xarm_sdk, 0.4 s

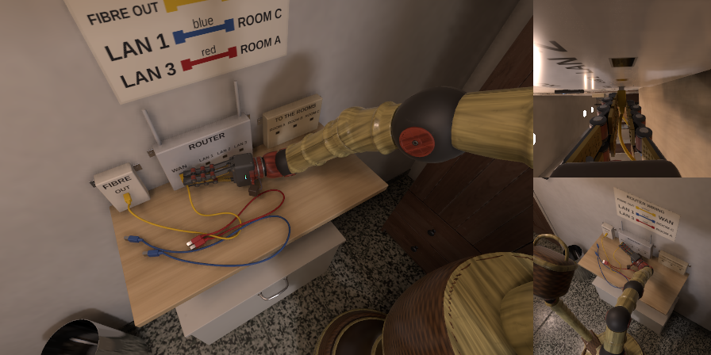R 530 608 61, -4 100 -2, 1 -2 -100, 12. Camera 56 468 624, 62 -9 -78, -17 -99 -1
arm.set_servo_cartesian([530.5, 608.4, 60.7, -91.2, -0.5, 2.2])
arm.set_gripper_position(74)

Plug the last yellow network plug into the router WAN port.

arm.set_servo_cartesian([544.1, 613.7, 60.9, -91.3, -0.5, 2.1])
arm.set_gripper_position(0)
